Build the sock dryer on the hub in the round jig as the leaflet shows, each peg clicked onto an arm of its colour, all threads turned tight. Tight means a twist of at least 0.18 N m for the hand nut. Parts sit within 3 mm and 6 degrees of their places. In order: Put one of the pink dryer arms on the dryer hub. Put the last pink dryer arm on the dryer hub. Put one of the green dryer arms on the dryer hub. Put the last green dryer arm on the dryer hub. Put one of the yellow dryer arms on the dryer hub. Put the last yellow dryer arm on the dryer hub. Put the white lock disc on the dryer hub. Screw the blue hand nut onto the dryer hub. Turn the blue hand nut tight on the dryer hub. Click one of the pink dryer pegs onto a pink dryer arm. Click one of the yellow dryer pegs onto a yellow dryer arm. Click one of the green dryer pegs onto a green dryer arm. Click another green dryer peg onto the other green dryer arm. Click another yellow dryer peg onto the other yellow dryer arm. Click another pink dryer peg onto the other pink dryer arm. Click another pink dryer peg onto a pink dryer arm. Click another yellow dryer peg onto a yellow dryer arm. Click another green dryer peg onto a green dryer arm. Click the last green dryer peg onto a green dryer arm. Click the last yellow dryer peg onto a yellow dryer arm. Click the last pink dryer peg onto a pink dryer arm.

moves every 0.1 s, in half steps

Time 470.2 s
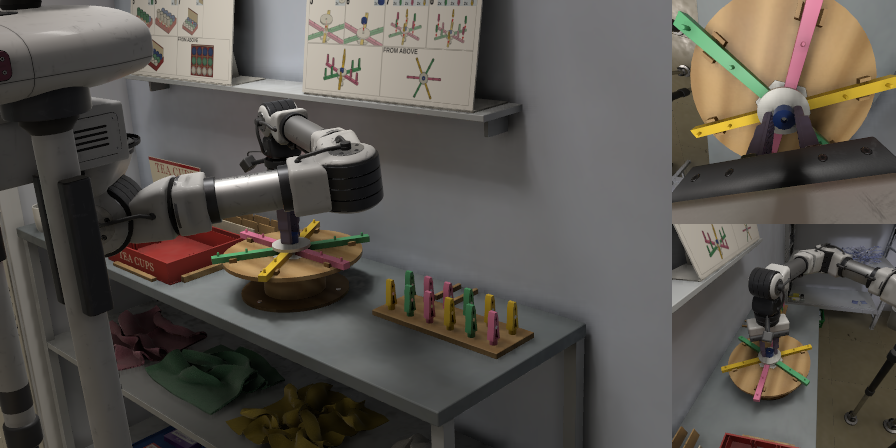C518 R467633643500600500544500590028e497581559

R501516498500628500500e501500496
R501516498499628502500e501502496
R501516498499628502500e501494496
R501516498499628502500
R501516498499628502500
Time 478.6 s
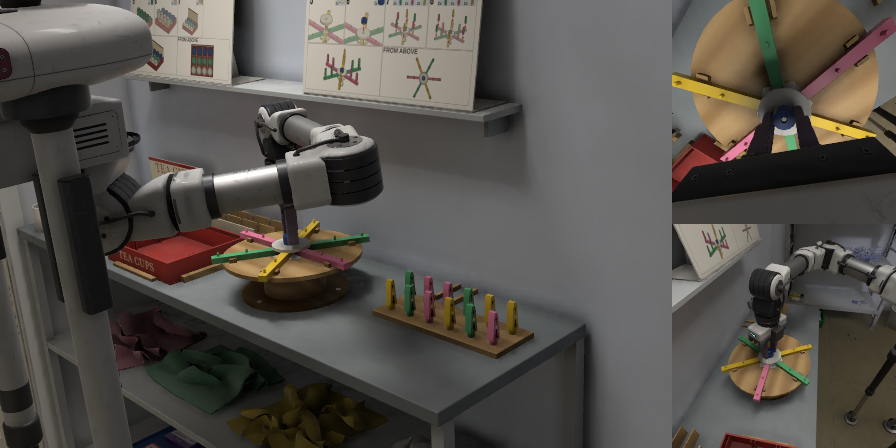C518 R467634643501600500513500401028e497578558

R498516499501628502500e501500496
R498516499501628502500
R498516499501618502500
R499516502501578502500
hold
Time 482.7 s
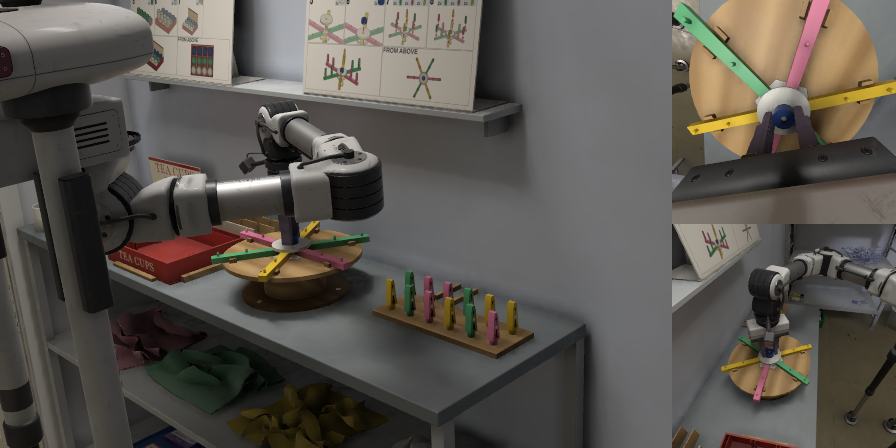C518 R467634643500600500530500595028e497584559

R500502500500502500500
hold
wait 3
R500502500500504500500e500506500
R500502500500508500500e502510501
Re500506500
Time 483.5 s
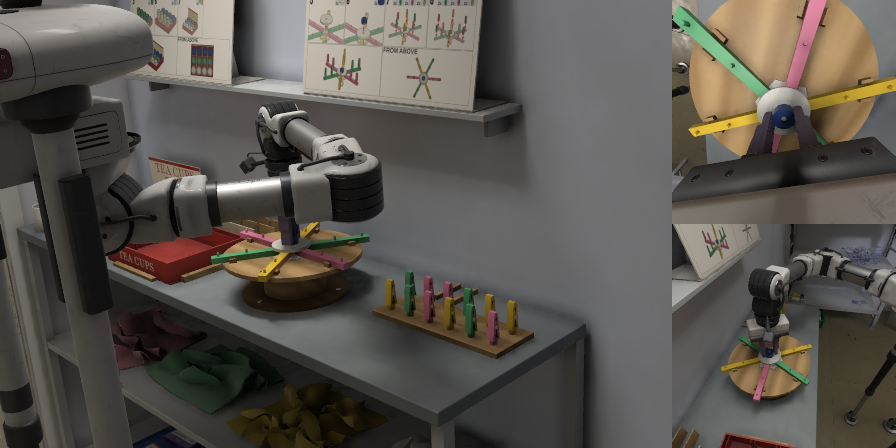C518 R467634643500600500533500594028e497585559

hold
hold
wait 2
R500508500
R500514500500508500500
R500516500500542500500
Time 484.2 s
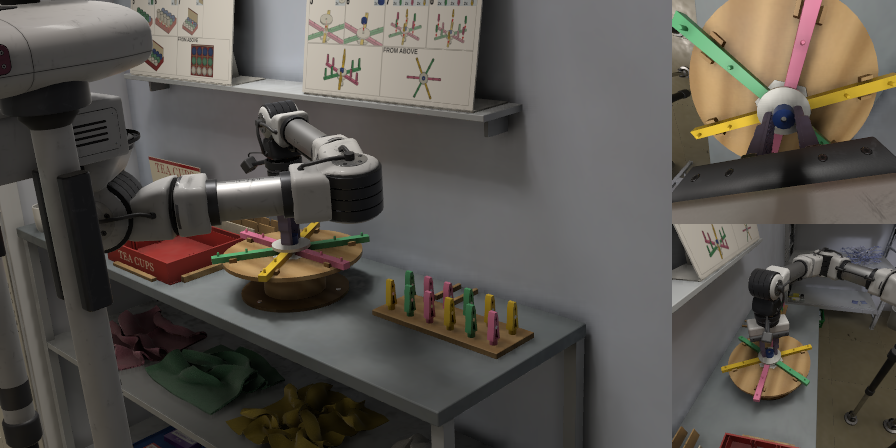C518 R467634643500600500538500592028e497585559

R500516500500580500500
R500516500500600500500
R500516500500606500500
R500516500502608501500
R500516500502608501500e501510496
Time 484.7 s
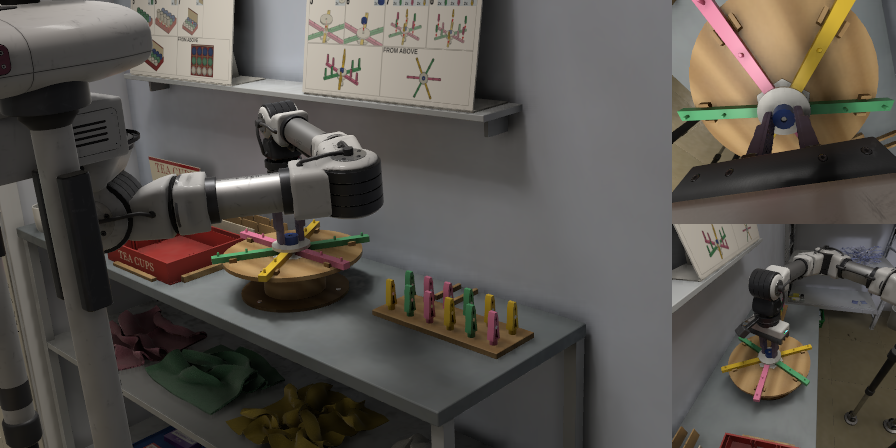C518 R467634643500600500596500530028e497583559

R500516500500608500500
R500516500500600500500
R500516500500566500500
hold
hold
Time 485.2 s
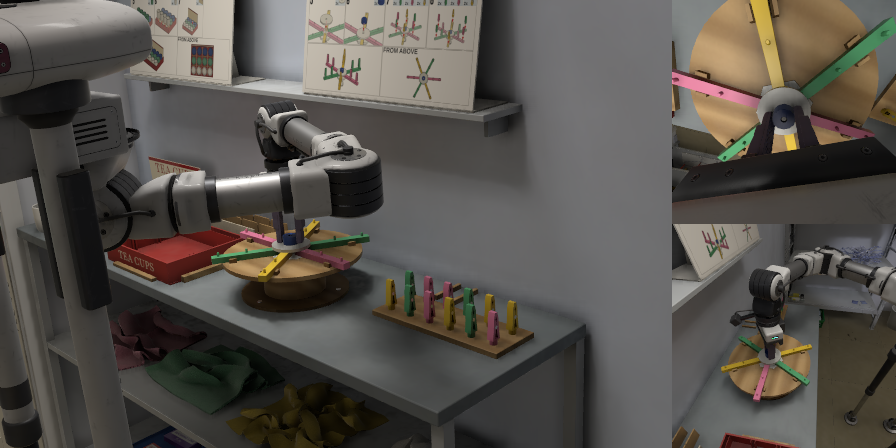C518 R466634643500600500596500474028e497583559

hold
R502516501500550500500
R502516501501590502500
R502516501502574501500
R502516501500532500500
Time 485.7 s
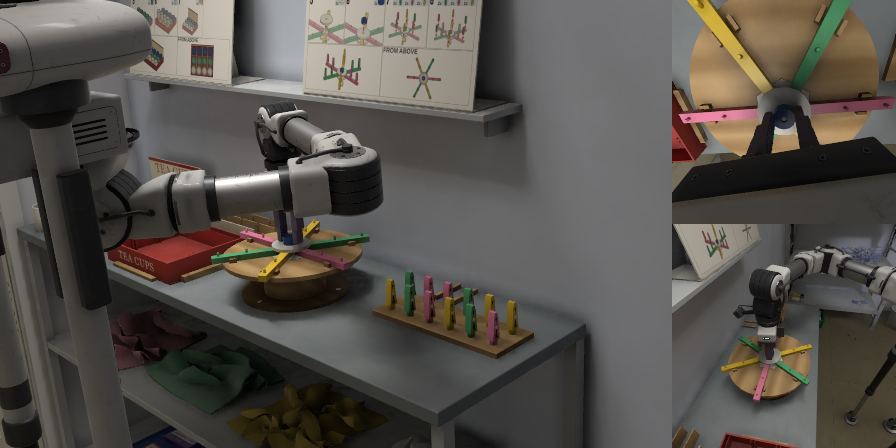C518 R466634643500600500577500436028e497582558

hold
hold
R502516501500548500500
R502516501499590502500
R502516501499576502500e500510500
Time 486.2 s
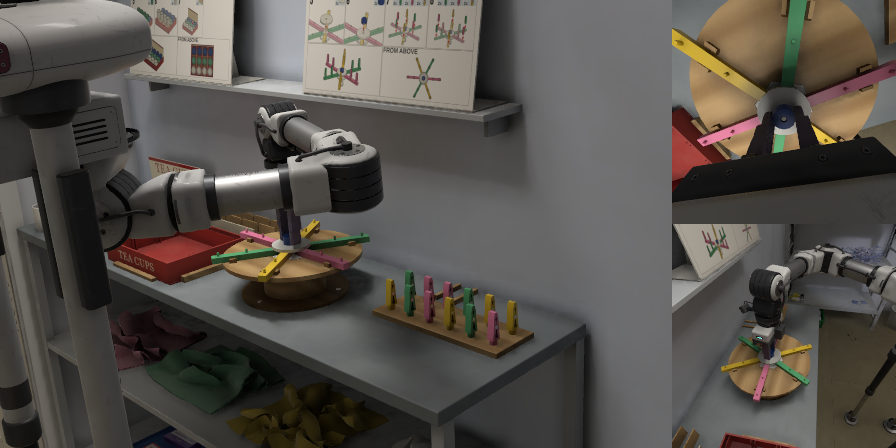C518 R466634643500600500547500412028e497581558

Re501512498
hold
hold
R502516501500534500500
R502516501499560502500
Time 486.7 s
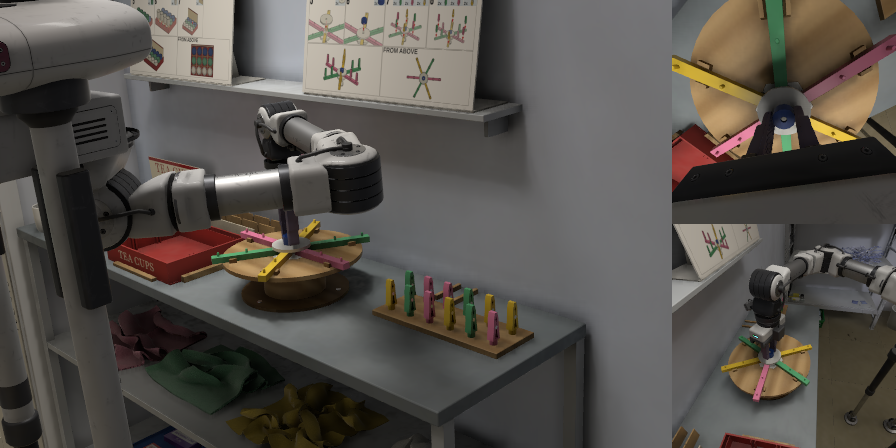C518 R466634643500600500530500405028e497581559

R502516501499552502500
hold
hold
hold
R502508501
R500502500500504500518
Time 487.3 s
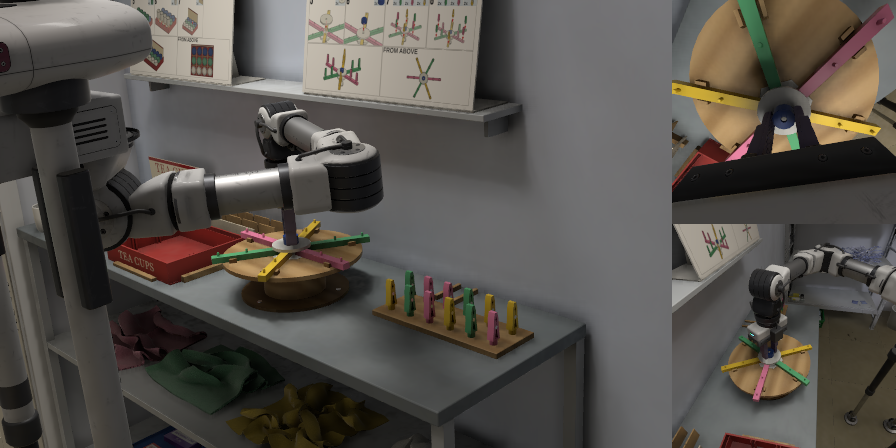C518 R467634643500600500515500401028e497581558

R500500500
hold
hold
hold
hold
hold
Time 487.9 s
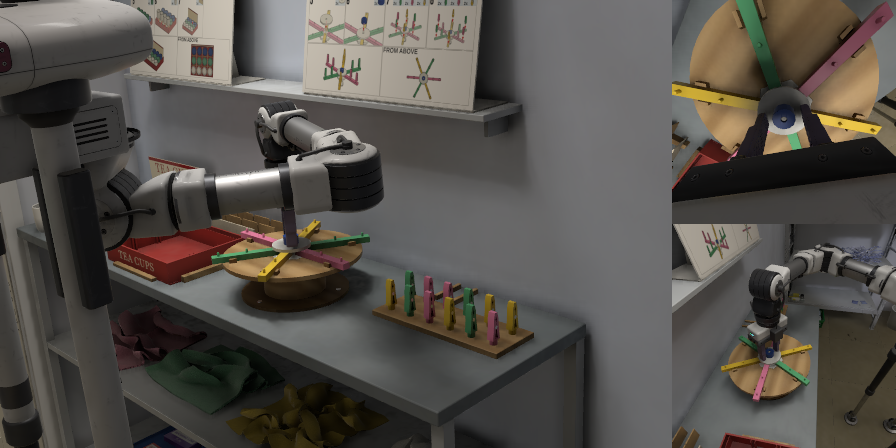C518 R466634643500600500514500401046e497581558

hold
R500486500
R505470497
R527460493
R556460486502500499480
R589474473502496499500
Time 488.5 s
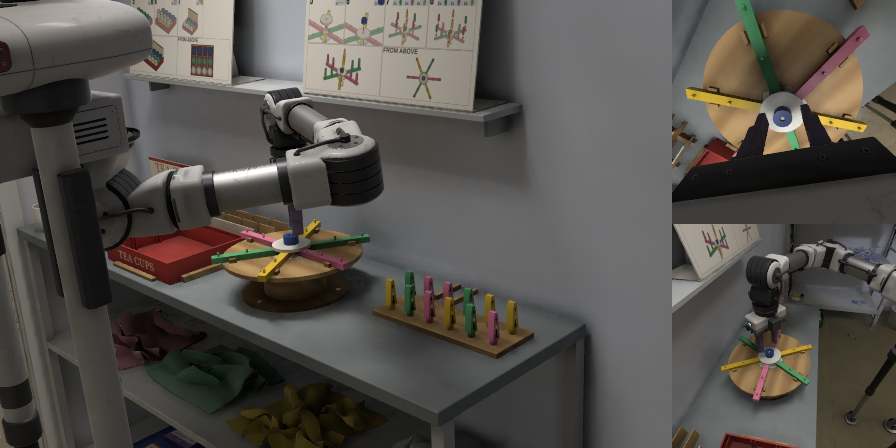C518 R472627641500600500514500401046e497577555

R609490458503492497500e498512431
R616500443504482495500
R612504432505474491500
R608506424508466488500
R603512421508460486500
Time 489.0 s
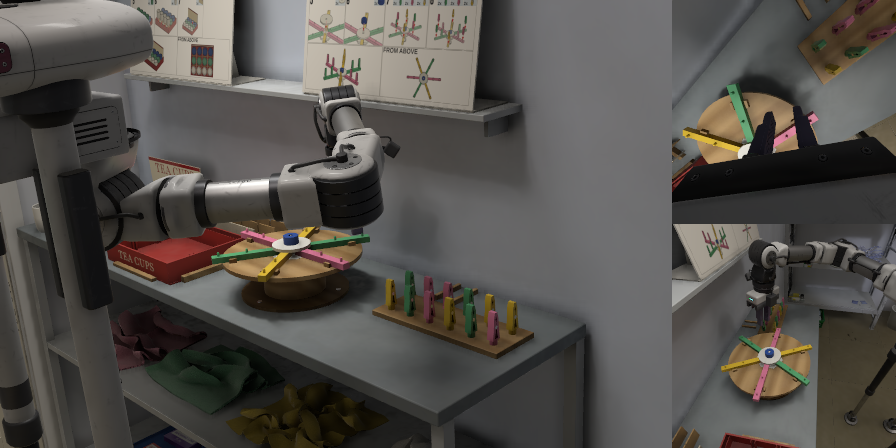C518 R497626629504600504528503404026e495580535

R604520423507456481500
R605528430508454479500
R598538440505458481500
R584546451504466485500
R556544470503478488500
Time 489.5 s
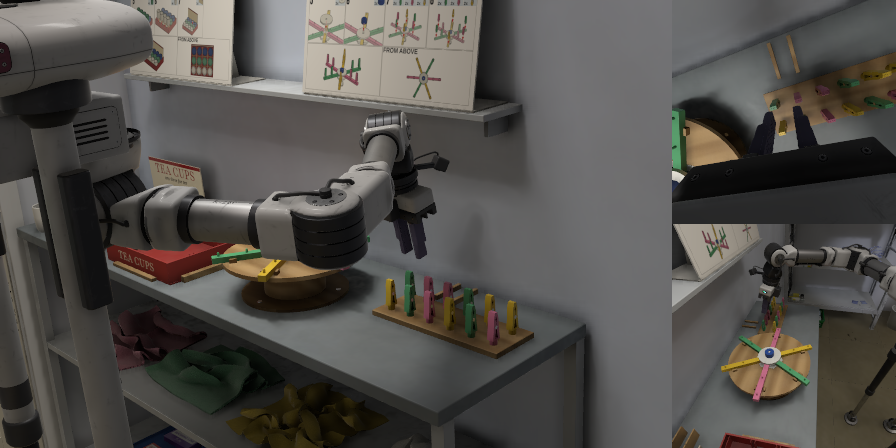C518 R524634610516598515563502423026e489587516

R527536485500488494500
R509520496
R502510499500498500500
R500504500
R500502500500500500500
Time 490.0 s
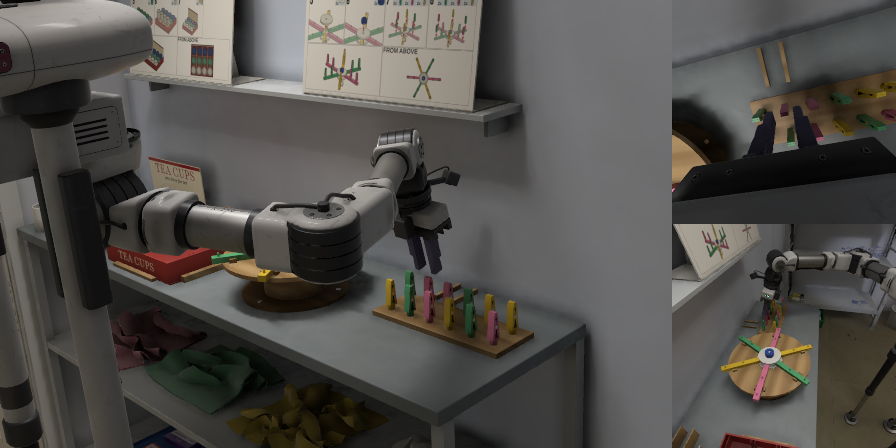C518 R528639608517597517568500426026e488590514

hold
hold
hold
R498508499
R498520501
R499532502
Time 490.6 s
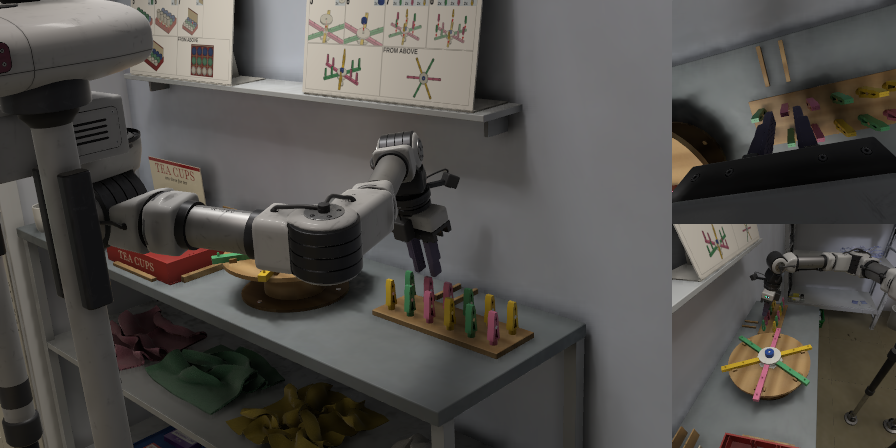C518 R528640608518597516568500426026e488590514

R500536500
R501532498
R500522500501500498500
R500512500
R500504500
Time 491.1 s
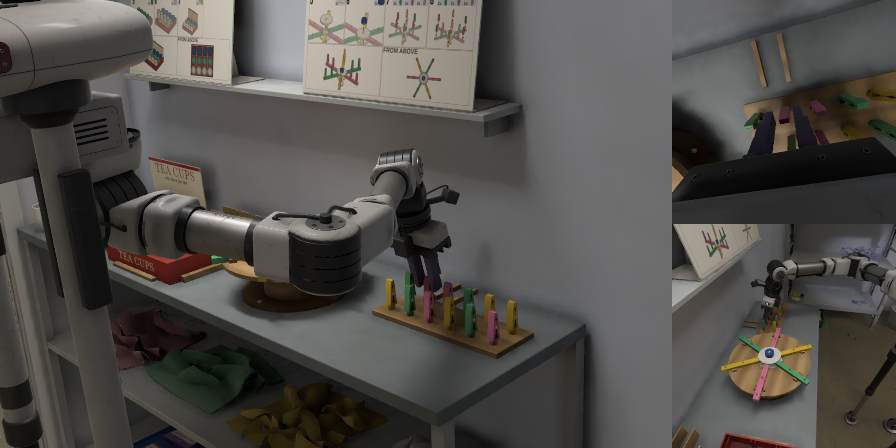C518 R528648608518597517568500427026e487594514

hold
R500500500500500500474
R500500500
hold
hold
hold
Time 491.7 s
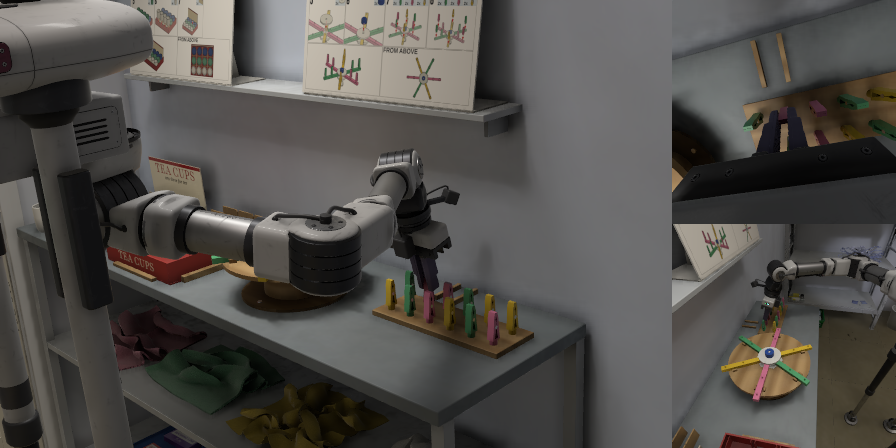C518 R528648608518597517568500426011e487594514

hold
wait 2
R500486500
R498466499500502500500
R493434504502506499500e502478501
R480410511507510496500
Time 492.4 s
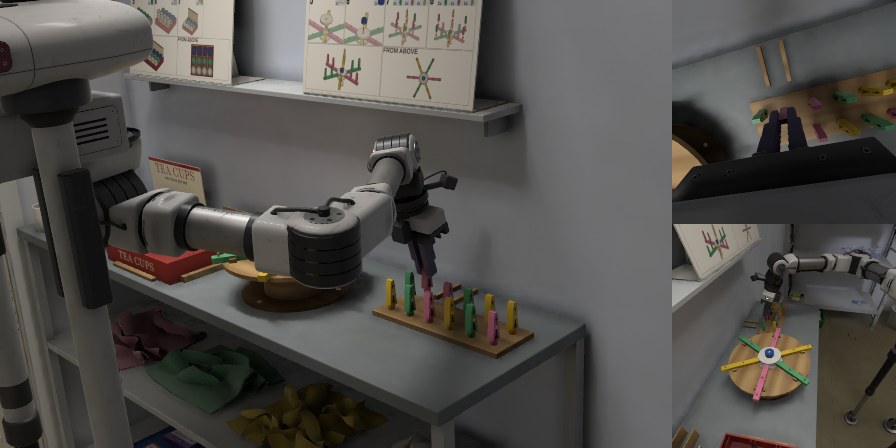C518 R527638609519597517566500425010e487591514

R457404527513512491500
R432414541518514488500
R413436559517512490500
R403458566512510493500
R397476573507506498500
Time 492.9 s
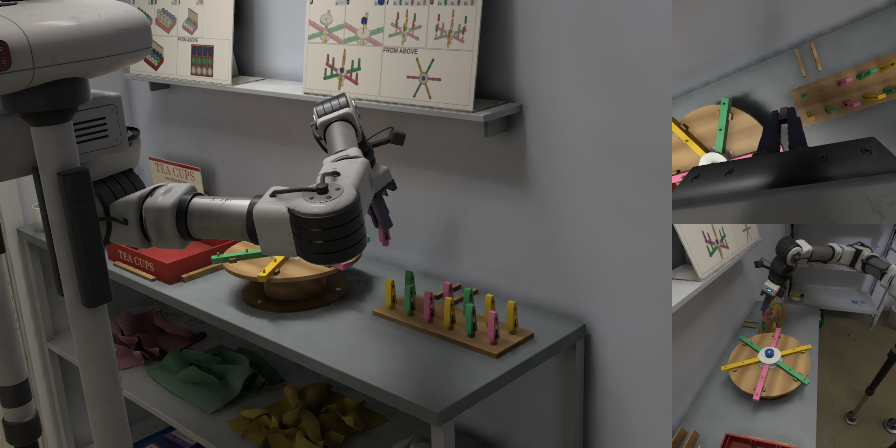C518 R507621622530592526558505418010e489584516

R394484574504504501500
R394490576499502504500
R394494576497500503500
R394496576492496506500
R392498574489492509500
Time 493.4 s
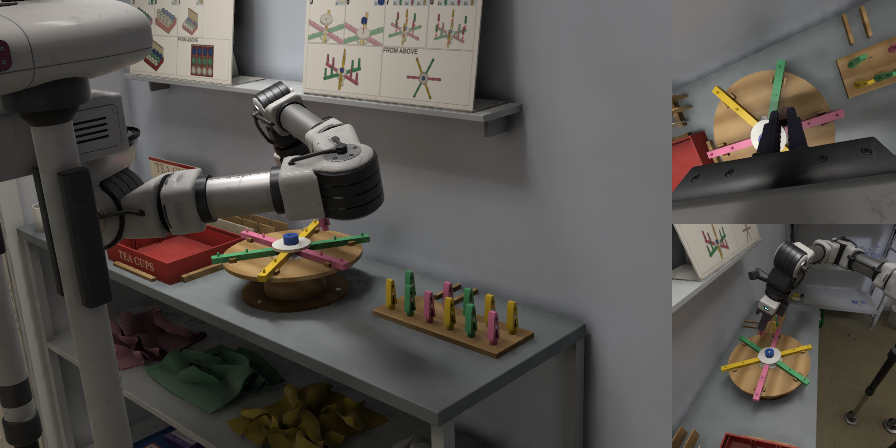C518 R481619641527594523558504418010e496577540

R390498573487490511500
R391498571487488511500e497486630
R398500567490488507500e489492622
R411504560492488506500
R439510541495490503500
